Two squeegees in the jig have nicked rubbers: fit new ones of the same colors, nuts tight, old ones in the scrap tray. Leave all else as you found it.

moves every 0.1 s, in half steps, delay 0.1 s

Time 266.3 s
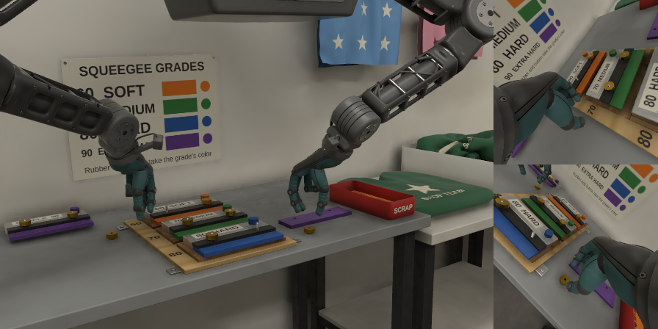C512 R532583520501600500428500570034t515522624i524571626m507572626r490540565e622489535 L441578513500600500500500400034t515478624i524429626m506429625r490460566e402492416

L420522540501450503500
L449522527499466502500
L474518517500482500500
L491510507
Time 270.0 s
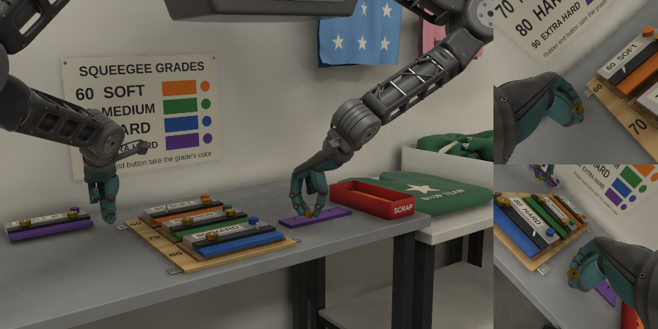C512 R532582519501600500428500569017t515531624i524563625m506561625r490542557e623488534 L423581523500600501536501407017t515469624i523437625m506438626r490459557e407499418

R448484474500460500500t501514496i498493498m500493497 L548484536500522500500t502484495i499507498m499508496r500499499
R422496460500440500500t501516495i498492498m500492497 L574498552500534500500t502483494r500499499
R405500452500428500500e456566523 L588500560500540500500i499508498
R400500449499424502500 L593502563500542500500t501484495
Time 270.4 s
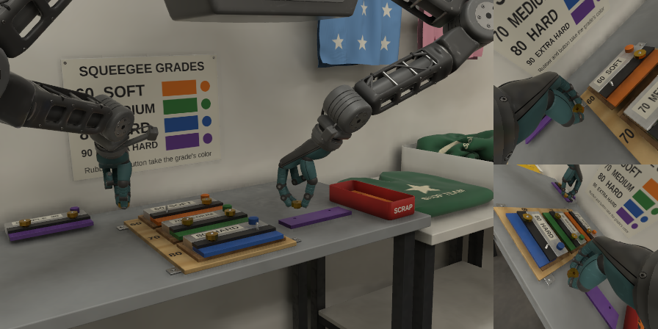C512 R523578514501600500413501550016t515531624i524563625m506561625r490543556e621491536 L431577529499600501523501403016t516469624i524436625m505439625r490457556e407503422

R408504454499428502500 L586504559500540500500t500484495i499509497
R436508466497446501500 L566508542500530500500
R461514479497468501500 L541512525500518500500
R485512491498486499500 L517512510501508498500
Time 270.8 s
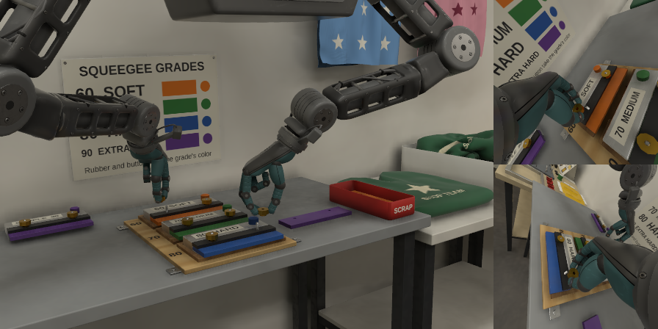C512 R505578506500600501400500505016t515531624i524563625m507561625r490543556e610505541 L448577541499600500497500400016t516468624i524437625m505439625r490457556e409512435

R496506495
hold
hold
hold
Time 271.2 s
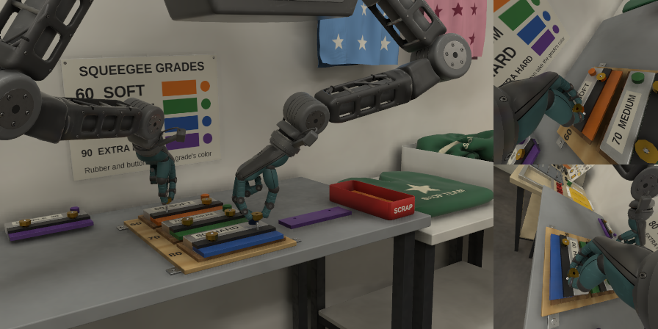C512 R503580504501600500400501498016t515531624i524563625m507561625r490543556e607507543 L450579542499600501493501400016t516468624i524437625m505439625r490457556e410513436

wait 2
R501502503 L500502500
R501504503
R501506503 L503504499
R501504503 L501504498
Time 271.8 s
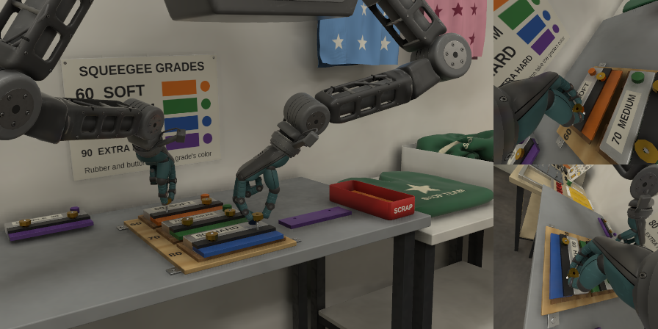C512 R504580505501600500400501499016t515531624i524563625m507561625r490543556e607507543 L450579542500600501493501400016t516468624i524437625m505439625r490457556e410513436

R501506503 L501506498
R501508503 L500506500
R500508500 L500508500
R500508500 L500508500
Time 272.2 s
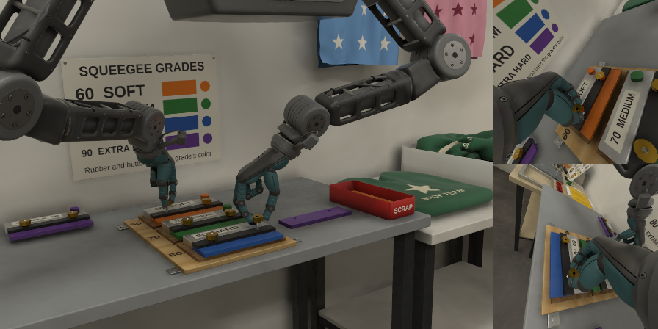C512 R504581505501600500400501499016t515531624i524563625m507561625r490543556e607507543 L451580542500600501493501400016t516468624i524437625m505439625r490457556e410513436

L500506500
hold
hold
hold
hold
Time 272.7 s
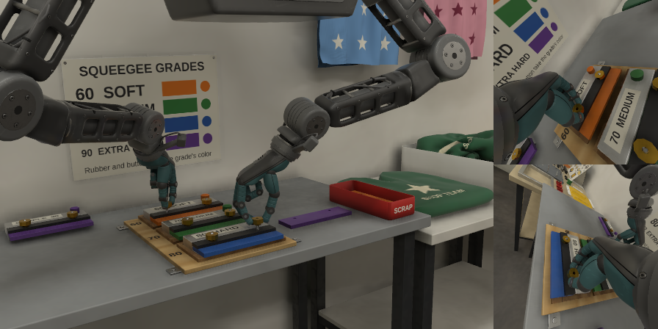C512 R504582505501600500400501499016t515531624i524564625m507561625r490543556e607507543 L450581542500600501493501400016t516468624i524437625m505439625r490457556e411513436

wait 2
R500502500t501514496m499493497 L500502500t499486496i498507498
R500506500t501513496i499493498 L500504500t499487496m501507497
R500508500t501512497m500494498 L500508500t500488496
R502510501t501511497 L500510500i499506499m500506498
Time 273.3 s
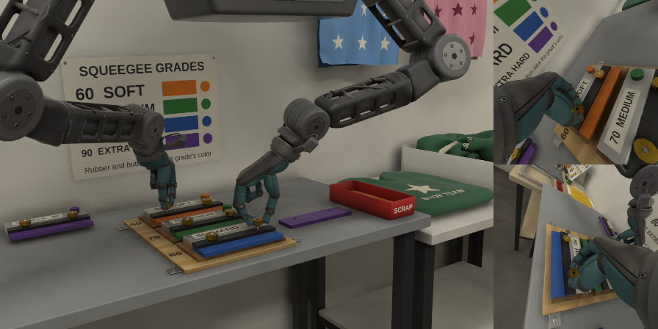C512 R504583505501600500400501499016t515531624i524564625m506561625r490543556e607508543 L450582542500600501493501400016t515469624i523437625m506438625r490457556e411514436

R502508501i499494498 L500508500t501488497
R500504500500504500500 L502504501500496500500t500491498i499504499m500505499
R500502500500524500500 L502502501499478502500t500497499i500502499m500502499e527512493
R498502499500550500500t500510497 L503502499499452502500t500501500i500499500m500499500
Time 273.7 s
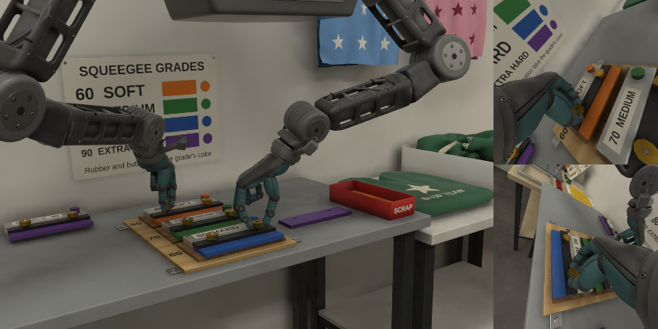C512 R504584505501600500400501501017t515531624i524564625m507561626r490543556e607508542 L450583542499600501495501400017t514470624i523437625m506439626r490457556e412514436

R499500497500582500500e505488375 L503502499500418500500t500503500i500496500m500496500
R499500497500602500500 L503502499500396500500t502498500i500501500m500501500r500503510
R499500497502596501500t503511497i499496499m499496498 L501500498500402500500t502492499i500504500m500505499r500503509e643536500
R499500497502574501500 L498500499501426503500t502488498i499506499m500508498r500501504
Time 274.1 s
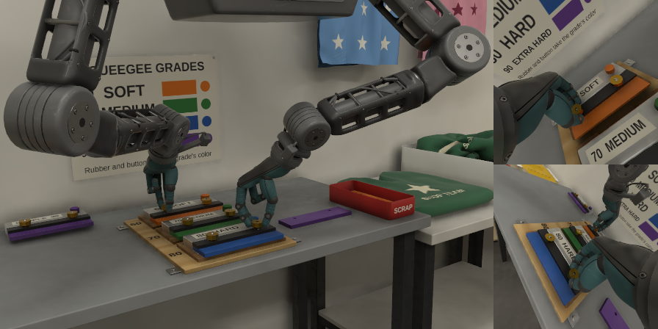C512 R503584505500600499416501555016t512530624i524563625m507561625r490543556e607506521 L451583542500600500549500413020t515471624i524436625m506436626r490459561e432521433

R498500499502540501500 L497500498501458503500t501488497i499505499m499509497r500500497
R500500500500512500500t503508498i499496499 L498500499501486503500r500500497
R498500499500480500500t501503500i500499500m500499500 L498500499500520500500t503489497r500500497
R498500499500452500500t499499500i500501500m500501500e517510564 L497500501500548500500i499505498r500499497
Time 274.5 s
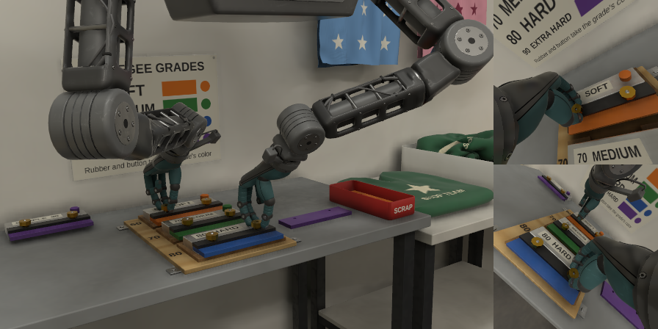C512 R504584505500600500431500572017t513530624i524563625m506561625r490543556e604504508 L451584541499600501569501427016t513469624i524438626m506437626r490460561e446524434

R498502499500418500500t499497500i500503500m500503500 L499500502500582500500t503490497
R497502501500394500500t499495500i500505500m500505500 L501500503500606500500
R497500501500386500500e497520668 L499500502500614500500t500489497r500499498e330446531
R499498502500392500500t500498500i500501500m500505500r500500501 L500500500498610499500
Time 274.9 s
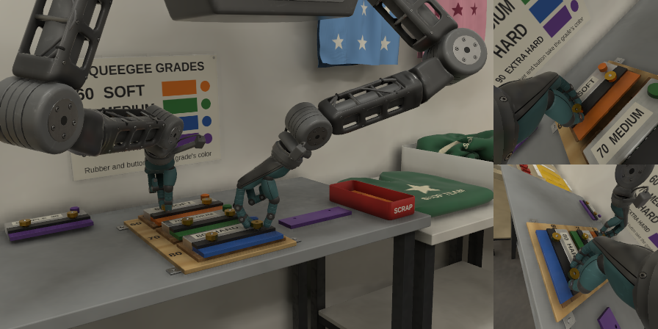C512 R503585504500600500402500522025t512526624i524568625m506565625r490543556e608506526 L451584542498600501517501401016t516469624i524438625m505438626r490459558e426519433

R501500503500398500500t502499500i500501500r500499505 L500500500499604497500
R502500501498402499500r501497506 L502500501499598497500
R500500500498404499500r500498507 L500500500499596497500t498489497i499504499m501505498r500499499
R502500501498406499500t501499500r500499505 L500500500498594499500
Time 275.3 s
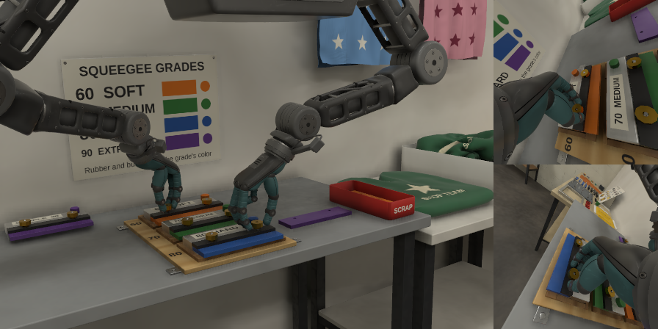C512 R503584505500600501411500454029t514525624i524569625m506569625r490540561e600509558 L451584542498600501449500414016t516469624i523438625m505438626r490458556e398507445

R502500501498408499500m501500500 L500500500498592499500e446456594
R501500498498406499500 L500500500498594499500
R499500497498400499500r500500501 L500500500497600498500
R498500499499394497500t500504500i500495500m500495500 L500500500497606498500
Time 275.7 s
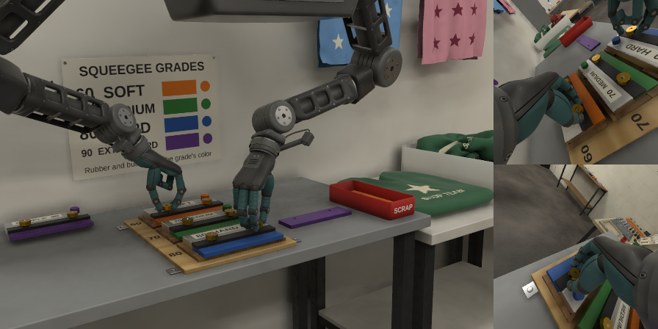C512 R504584505499600501457500410030t515524624i524569625m507569625r490540565e581510580 L451583542498600501408499462017t515469624i523438625m506437626r490457556e386498463

R498500499499386497500 L502500501499614497500
R499498497499384497500i500495500m500495500 L502500501499618497500
R498498499499400497500t500503501i500495500m500499500 L502500501498602499500
R502500501501430498500 L502498501497572501500t499492498i500503499m500505498
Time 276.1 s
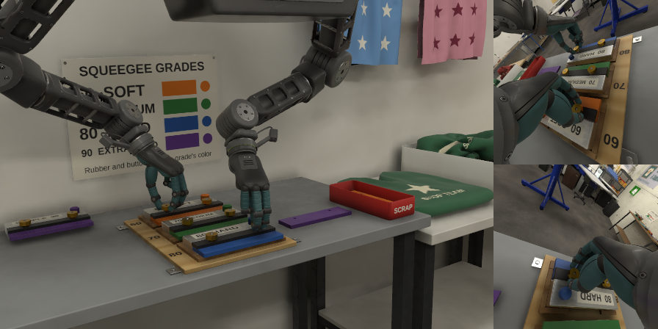C512 R503584505499600500531500405021t515528624i524564625m507565626r490540566e552508590 L451583542500600501407499537017t515469624i524438625m506437626r490457556e388498482

R501500498501482498500t500504500i500499500 L503500499499518502500t500497499i500501499m500502499
R501500498500532500500t500503499i499498499m500497499 L503500499500468500500t500501500i500499500m500499500
R501502498500578500500t501507497i499495498m500494498r500500497 L501500498500420500500t500503500i499497500m500497500
R500502500500606500500t501509497i499494498m499494498 L503500499500394500500t500504500i499495500m500495500e471496408
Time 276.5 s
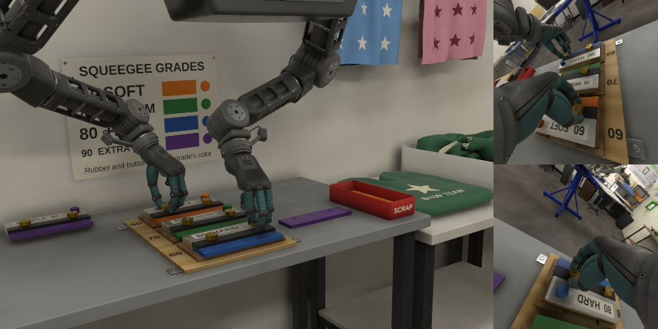C512 R503584505500600500535500406019t515530625i524562625m507564625r490540566e545508590 L451583542499600501409499541020t514471624i524436625m506436626r490457556e390498487

R500500500498614499500r500500497 L501500498500386500500t501505500i500494500m500494500r500502504
R500498500499612502500t501510498i499495499m499493498r500500497 L501500498503388499500i500496501r500501505
R500500500499604502500 L500500500503396499500i500499500r500501505
R498500499500596500500r500500497 L501500498501404498500m500500499r500501506
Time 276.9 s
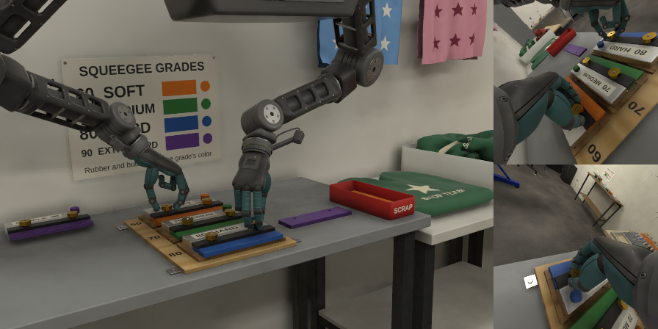C512 R504584505500600500460500408017t515531624i524561625m506564625r490540561e571509586 L451584542499600500406499466031t515476624i523430626m506430626r490458560e386498469

R499500502500590500500t501510497r500501497 L501498503501410498500r500501505
R499500502502588501500 L502500501503412499500r500501504
R499500502502590501500r500501498 L503500499502410501500
R499500502502592501500 L500500500502408501500t500499500
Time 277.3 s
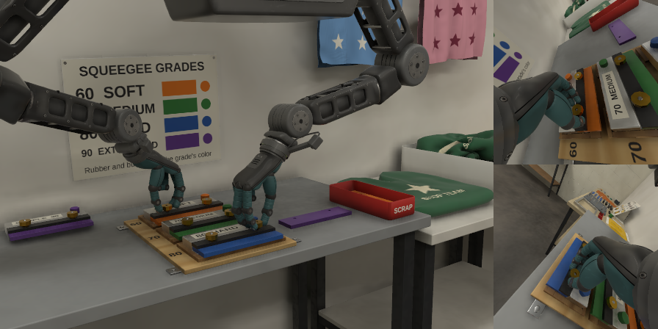C512 R503584504501600499414500449017t515531624i524561625m506563626r490541558e593510568 L451583542500600500444500417030t515476624i523431625m506430625r490460566e390502453

R499500502502596501500r500501498 L499500502502402501500
R501500503502600501500e548484340 L499500502501398503500t500496500i500502500m500503500
R501500503503610499500 L500500500501390503500t500495500i500504500m500504500
R501500503503616499500e499480327 L497500501501384503500t500495500m500504500
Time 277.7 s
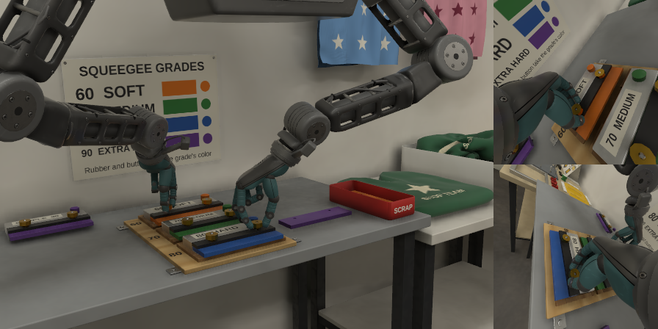C512 R503584504500600499401500514017t515530624i524561625m506563625r490542556e607508540 L451583542500600500508500400027t515474624i523432625m506432625r490460566e411514438

R502500501503602499500 L498500499501396503500t500496500i500504500m500504500
R501500503502578501500 L500500500501418503500t500496500i500504500m500504500
R501500503503546499500 L501500503499452502500t500500499i500499500m500501500
R502500501503520499500 L502500501499478502500t501495499i500500499r500500499
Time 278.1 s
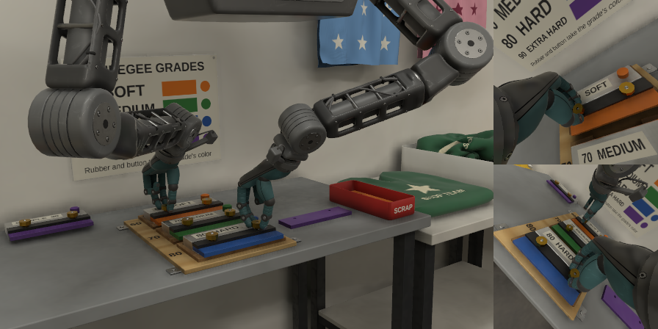C512 R503584504500600499429501571017t515530624i524561625m506563626r490542556e605504511 L450583541500600501567501425020t514471625i524436625m506437625r490460566e439523434

Lt502491498i500503499m500503499r500500497
Lt502488497i500505499m500504498
Lt501493498i499504499m500502499r500500497
Rt499510497r500501500 Lr500500497
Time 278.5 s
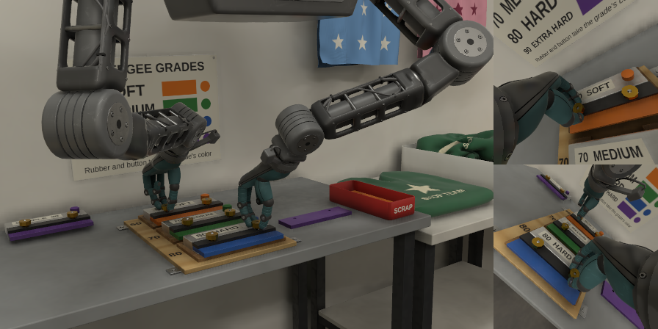C512 R503584504500600500433500574017t516530624i524561625m506563626r490542556e604504508 L450584541499600500570501429018t515469624i524435625m506437625r490460563e444524435

Lr500500497
L504500505r500500497
hold
Lr500499498
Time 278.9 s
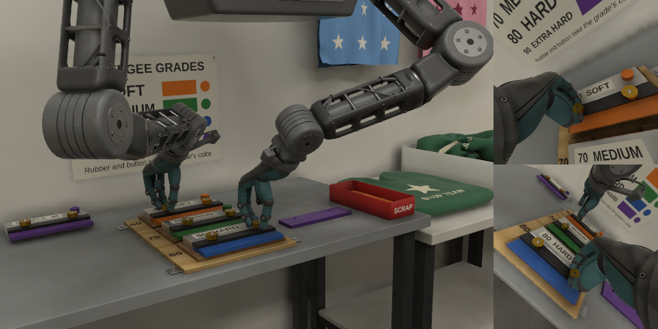C512 R503584504500600500433500574017t515530624i524561625m506563626r490543556e604504508 L450584541499600500570501429018t514470624i523435625m506437625r490460559e444524435

Lt501492498m500503499r500499498
Lt501491498i500504499
Rt498510497 Lt502490497i500505499r500499498
R502500501500490500500t499506499i499497499m500496499 L502500504500510500500m500504499
R502500501500468500500t500501500i500499500m500499500 L502500504500532500500t502489497i499505499r500499499
R501500503500440500500t500498500i500502500m500502500 L502500504501560498500r500499500e412482491
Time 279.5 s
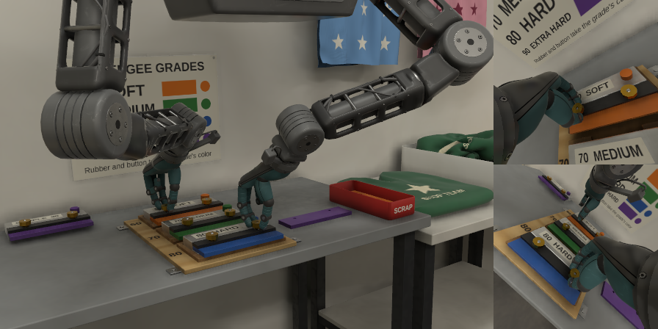C512 R503584504500600500430500572017t515530624i524562625m506563626r490543556e604504508 L450584541498600500567501426018t514469624i524436625m506437625r490458556e443524435

R499500502500408500500t500496500i500504500m500504500e524516627 L504500505501590498500
R497500501500388500500t499494500i500507500m500506500r500499501 L502500504498610499500
R499498502500384500500r500499505 L502500504498612499500
R502498501498390499500t499498500r500497506 L503498502499608497500
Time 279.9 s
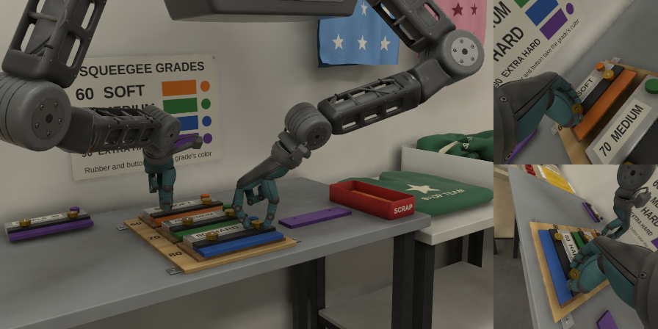C512 R503585505500600501402500518028t515525624i524568626m506568626r490543557e608507529 L450584542498600500511500401018t515470624i523437625m506437625r490457556e421518435

R503498499498396499500r500498507 L504500500500602496500
R502498501497400501500r500499505e427508659 L503500502499598497500
R504500500497402501500 L503500502499596497500
R505500503498404499500 L502500501499594497500
